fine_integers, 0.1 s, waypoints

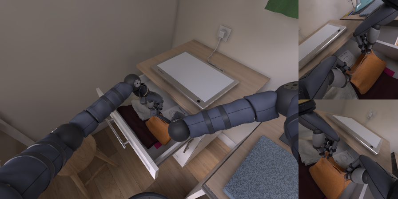R 470 -107 764, 13 17 -98, 85 -53 2, 0, tips 14 44 125, 23 53 127, 1 50 127, -13 47 122, -28 49 110. L 551 -31 760, -18 1 -98, -32 95 7, 0, tips 14 -45 122, 21 -56 126, 4 -54 125, -13 -49 122, -27 -51 110. Base. Head 0 50. Camera 128 -1 1367, 64 0 -76, 0 -100 0
46975,-10727,76419,-26550,-14795,-2981,0,1425,4393,12519,2286,5330,12659,128,5009,12703,-1289,4656,12197,-2780,4941,10959,55143,-3107,75986,4828,-29228,-640,0,1426,-4472,12207,2099,-5596,12570,446,-5448,12488,-1275,-4939,12172,-2706,-5121,10964,0,0,0,-12,8701

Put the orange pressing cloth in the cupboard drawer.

48144,-12265,73944,-25904,-14441,-2820,0,1882,7603,11026,1848,3246,11768,463,3846,12067,-1287,4720,12194,-2779,5003,10956,55897,-4302,73677,5028,-28798,-1720,0,1854,-6457,11252,1972,-3899,11857,486,-4731,12142,-1274,-4999,12170,-2708,-5181,10961,22,0,2,-12,8665
